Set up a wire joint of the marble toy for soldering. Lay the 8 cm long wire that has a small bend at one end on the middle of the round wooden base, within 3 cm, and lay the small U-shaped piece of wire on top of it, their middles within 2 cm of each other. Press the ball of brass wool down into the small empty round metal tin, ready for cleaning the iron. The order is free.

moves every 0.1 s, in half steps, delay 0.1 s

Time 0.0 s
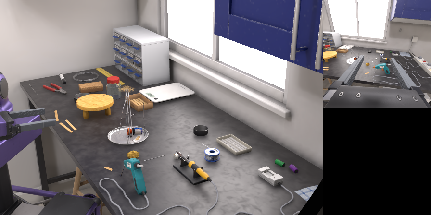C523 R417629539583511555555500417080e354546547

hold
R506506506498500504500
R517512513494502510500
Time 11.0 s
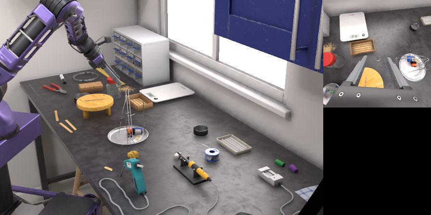C523 R455658689556582512522500402058e418564603

R538566494e535540508
R512590497e535548524
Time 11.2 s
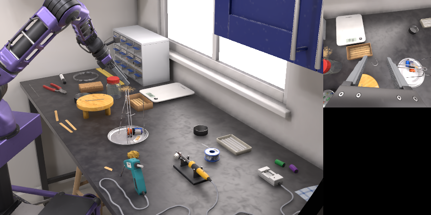C523 R460662688556582512521500402058e422568604

R500594500
R498584501
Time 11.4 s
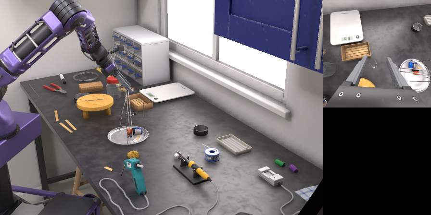C523 R460673688556582512521499402058e426574607

R498560501
R500538500
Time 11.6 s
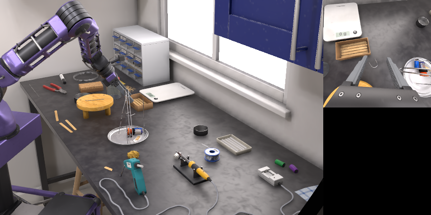C523 R460682688556582512522499402058e428578609

R499518498
hold
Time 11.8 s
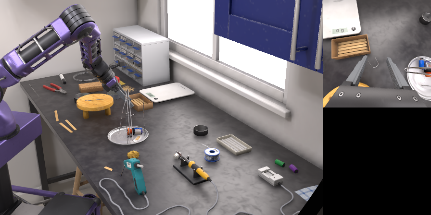C523 R460685688556582512521500402058e429579610

hold
hold
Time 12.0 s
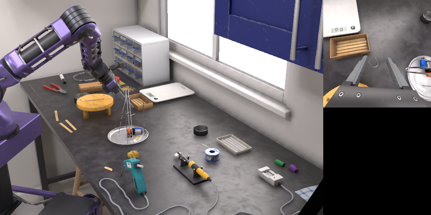C523 R460685688556582512522500402058e429579610

R500520496500502500471
R498540489500502500460
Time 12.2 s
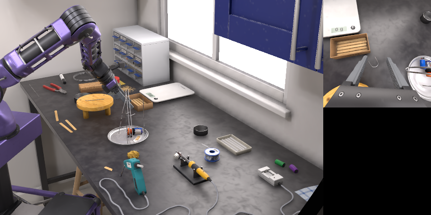C523 R460687687556582512521500402050e429580610

R499544491500502500500
R500538493
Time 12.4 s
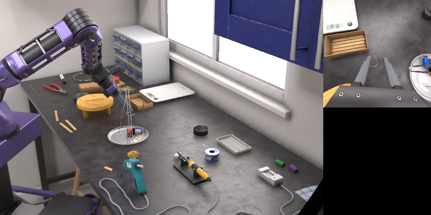C523 R460692686556582511520500402021e431583611

R501526497
R499514498
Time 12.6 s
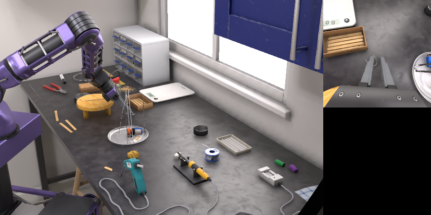C523 R460695686556582511520500402018e432585612

R500506500
R500504500
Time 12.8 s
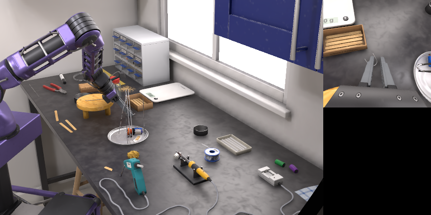C523 R460696686557582511520500402018e432586612

R500504500500500500482
hold
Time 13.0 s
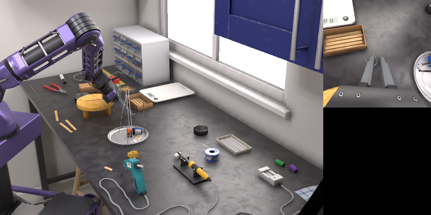C523 R460696686557582511520500402013e432586612

hold
hold
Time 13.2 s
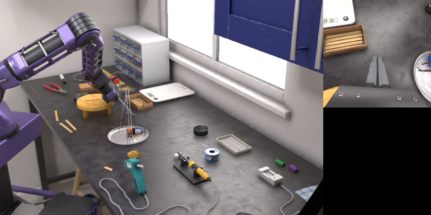C523 R460696686557582511520500402002e432586612

hold
hold
R502484499
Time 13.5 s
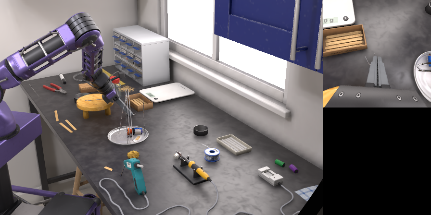C523 R460696686557582511520500402001e432586612

R500460500501498502500
R488434503501490502500e481456472
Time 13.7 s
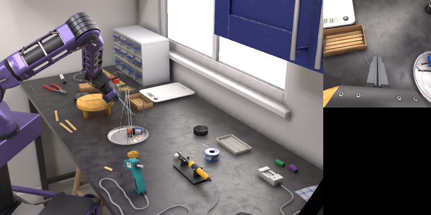C523 R460693686556582512520500402001e430582611

R475422505500480500500e475444464
R466426508500472500500e469442462
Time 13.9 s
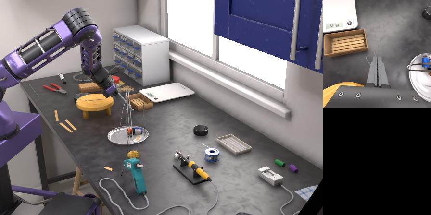C523 R458685686555582515525500403001e428576607

R459440510500466500500e469450462
R457460509500464500500e476464466
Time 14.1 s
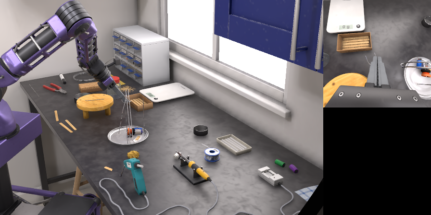C523 R454677687553582521537500407001e424570602

R458478511500464500500e484476472
R458490511500464500500e490484475
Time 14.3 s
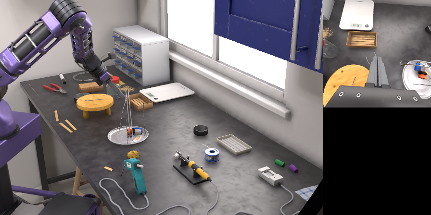C523 R449674688550582528549500413001e422568599

R457496509500464500500e494490478
R457500509498464501500
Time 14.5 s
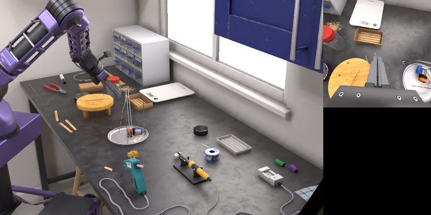C523 R444673689546582535561500421001e421566597

R457500509500464500500
R457500509500464500500
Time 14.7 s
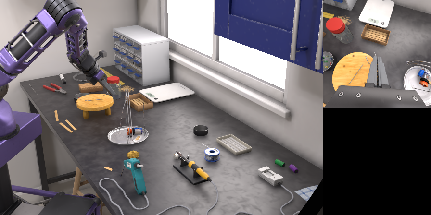C523 R438673690539582542574500432001e421565595

R457502509500464500500
R457504509501464502500
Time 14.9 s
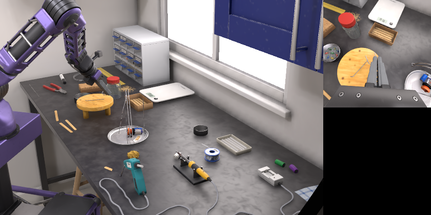C523 R433673691533582547582499443001e420565594

R460504507501468502500
R469504506500474500500
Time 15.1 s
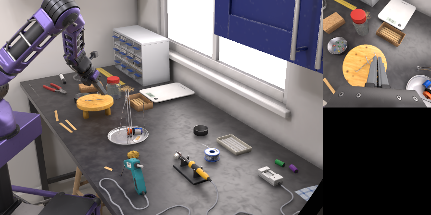C523 R430673692528582550587500451001e420564592

R480504505500484500500
R489502502500492500500
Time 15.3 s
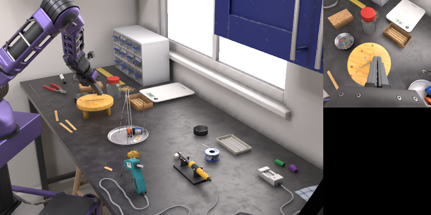C523 R426674693523582553592500460001e420564592

hold
hold
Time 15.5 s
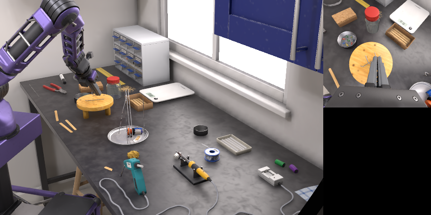C523 R426674693523582553592499461001e420564592

hold
R499510498
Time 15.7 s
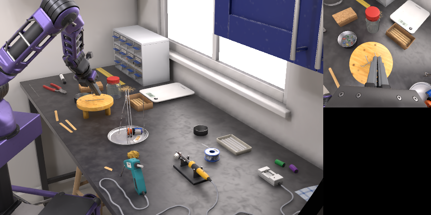C523 R426674693523582553592500461001e420564592

R497520495
R498524497
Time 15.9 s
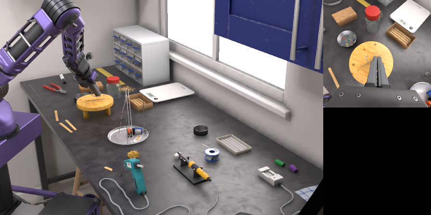C523 R425676692523582553592500461001e422566592

R497520499
R499514498
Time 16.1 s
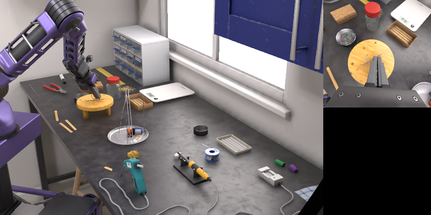C523 R425678692523582553592500461001e424569592

R499508498
hold
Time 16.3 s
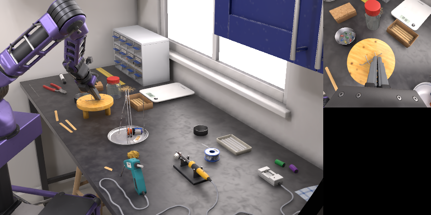C523 R425679692523582553592500461001e425570592

hold
hold
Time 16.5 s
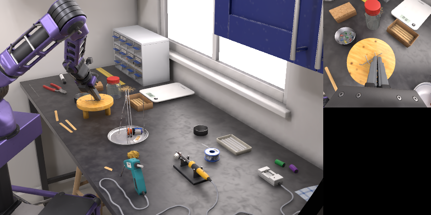C523 R425679692523582553592500461001e425570592

hold
R500500500500500500510
R500500500500500500508
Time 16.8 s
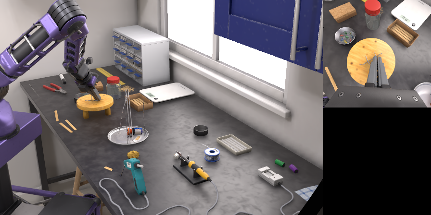C523 R425679692523582553592500461007e425570592

hold
hold
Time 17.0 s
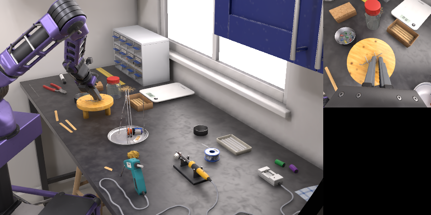C523 R425679692523582553592500461008e425570592

R502490499
R502470496500502500500e476472491
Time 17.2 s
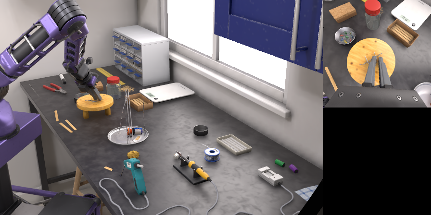C523 R425679692523582553592500461008e424569592

R508458477500510500500e464458477
R517460446498522501500e455452461
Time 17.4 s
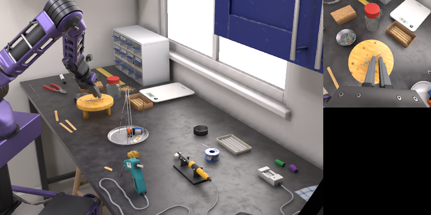C523 R426674690524582552591500458008e420564590

R525464428498530501500e449454451
R528468417500536500500e443456450
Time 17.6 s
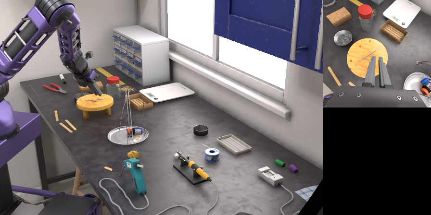C523 R429670682530582549586500448008e414559584

R531470413500536500510e438456453
R534470411500536500500
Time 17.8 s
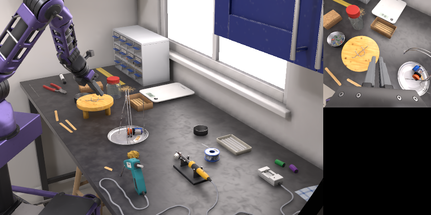C523 R432666672536582544577500437014e407554579

R535472408500536500518
R536470403500536500500
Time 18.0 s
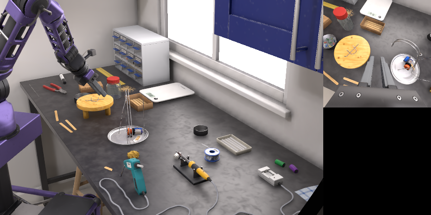C523 R436663662542582539568500427032e399549574

R539470404500534500513
R542472404500534500500e416468486
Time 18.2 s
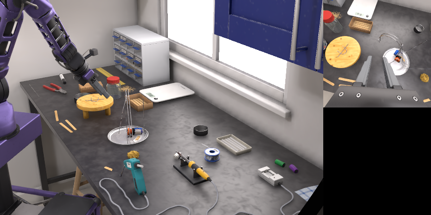C523 R440660651547582533557500418045e388545572

R544472403500532500514e424476488
R544472403499530498500e435484484
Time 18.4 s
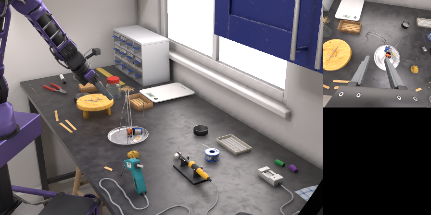C523 R445657640551582527547501412059e380542570

R544474403499530498509e455494473
R546476404500530500500e471504461
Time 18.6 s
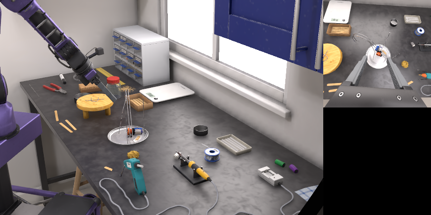C523 R451653627554582520534500406068e374541567

R548480403500528500500e480508458
R550484402499528498500e486508464
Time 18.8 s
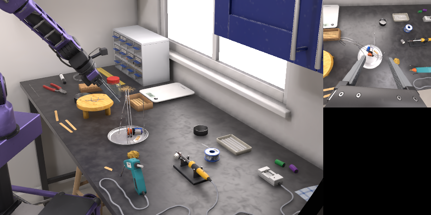C523 R455651619556582516526500404068e372542562

R546504411499524498500
R539532424499520498500e525506499
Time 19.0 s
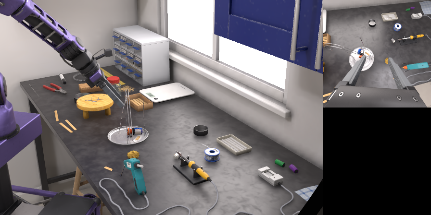C523 R461652609557581510517500401068e372543560

R532560443499516498503e557526472
R519586461500510500500e591560429
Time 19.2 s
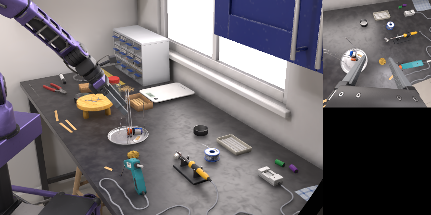C523 R464658602558581506511500401070e378545557

R512598477500506500500
R511598482499504498500
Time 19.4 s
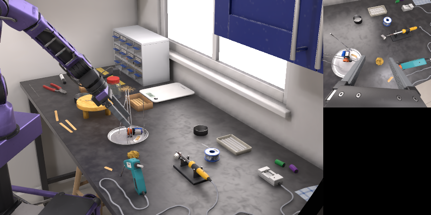C523 R466669600558581505509500400071e389554548

R508582486499504498500
R506558490
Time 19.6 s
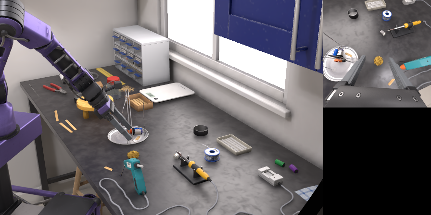C523 R467680598559581504507500400071e398564541

R503534494500502500500
R501514497
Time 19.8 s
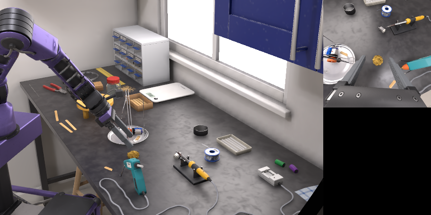C523 R467682597559581504507500400071e402568539

hold
hold
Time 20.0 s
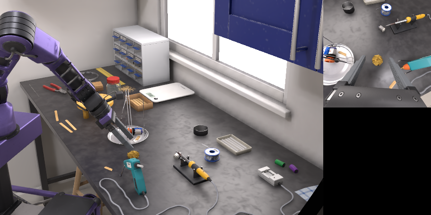C523 R467683597559581504507500400071e402569539

R506510499500500500494
R512522497500500500490
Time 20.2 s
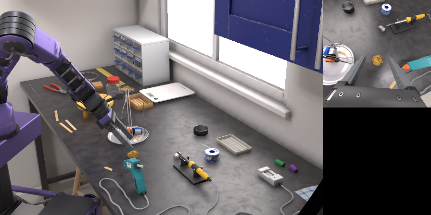C523 R468683597559581504507500400068e403570538

R514534496
R511538496
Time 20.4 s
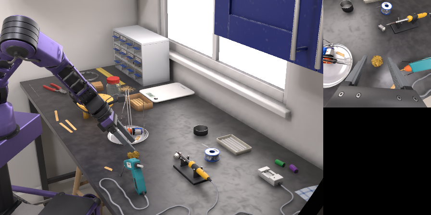C523 R469687597559581504507500400061e406574537

R508534498
R503526501
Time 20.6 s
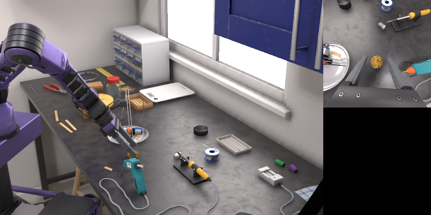C523 R470692597559581504507500400061e408578536

R500514500
hold
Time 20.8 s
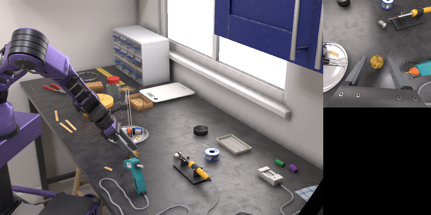C523 R470693597559581504507500400061e409580535

R500500500
R500500500500500500478
hold
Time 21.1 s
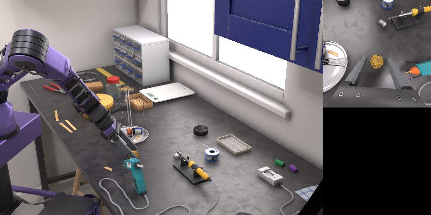C523 R470693597559581504507500400060e409580535

hold
hold
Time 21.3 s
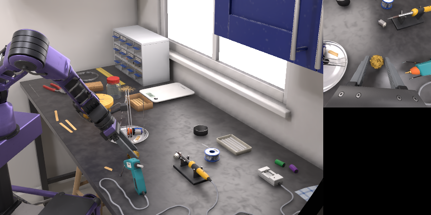C523 R470693597559581504507500400044e409580535

hold
R500500500500500500492
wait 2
R500480500
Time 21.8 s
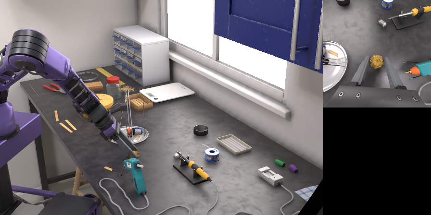C523 R470693597559581504507500400044e409580535

R504458500
R524444505499498498500
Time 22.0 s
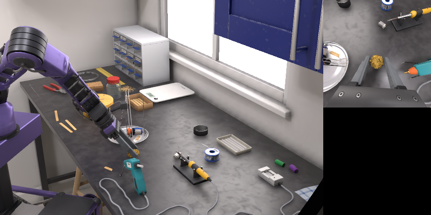C523 R471688596559581504507500400044e407575537

R549444513501496497500e485458530
R576462523501494497500e512486528
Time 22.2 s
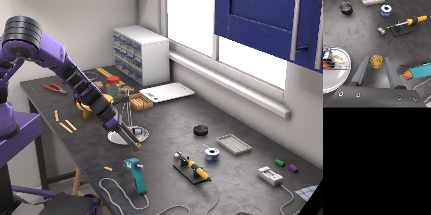C523 R476682598559580505508500400044e405570540

R594484531501492495500
R600496537501490495500
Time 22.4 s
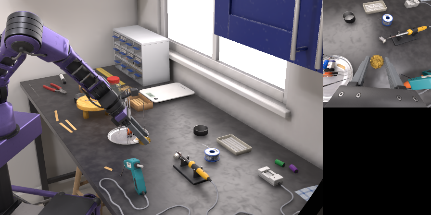C523 R486680601560579507511500401044e409571543

R596496542501492495500
R593498550500492493500
